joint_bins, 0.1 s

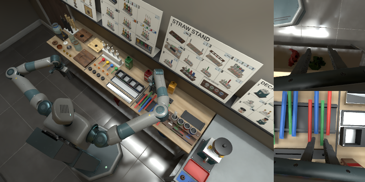R joints 105 44 -109 79 -69 91 -129, 647 -344 74, -19 6 -98, 32 95 0, 28. L joints 102 80 -93 129 -83 96 -131, 423 426 84, 0 0 -100, 0 100 0, 55. Torso joints 550. Base. Camera -37 -578 1488, 40 23 -89, 46 -89 -2

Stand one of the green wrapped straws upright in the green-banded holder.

128 128 128 129 127 128 129 55 128 128 128 128 128 128 128 110 128 128 128 128
